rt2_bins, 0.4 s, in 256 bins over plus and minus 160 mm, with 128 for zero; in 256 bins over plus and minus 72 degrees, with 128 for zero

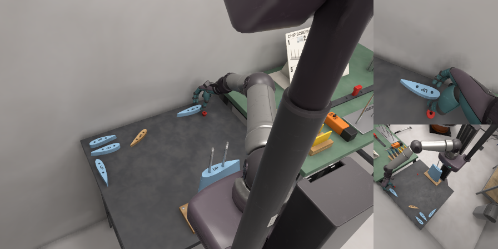R 730 -237 44, 1 35 -94, 100 -4 0, 43, tips 15 18 125, 24 76 125, 6 76 125, -10 40 66, -21 39 60. Base. Camera -217 403 1041, 60 -37 -71, -48 -88 4

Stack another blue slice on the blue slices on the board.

0 129 128 124 128 128 128 141 128 129 128 128 127 128 128 128 128 128 128 128 128 128 128 128 128 128
